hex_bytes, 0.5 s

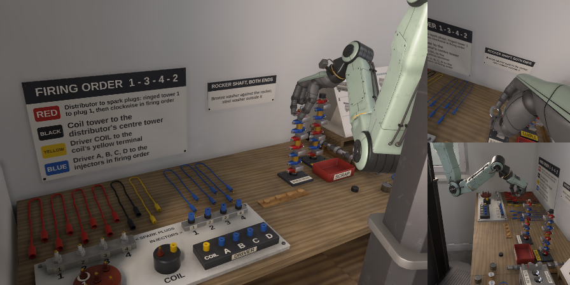R 297 397 1143, -32 94 -12, -36 0 93, 13, tips 20 33 149, 21 76 150, 8 54 76, -13 52 68. Base. Camera 1501, 1 41 91, 100 -2 0

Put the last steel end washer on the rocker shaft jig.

582AED66187D7F86CEFFF800800800800800800800800800800800800800800800
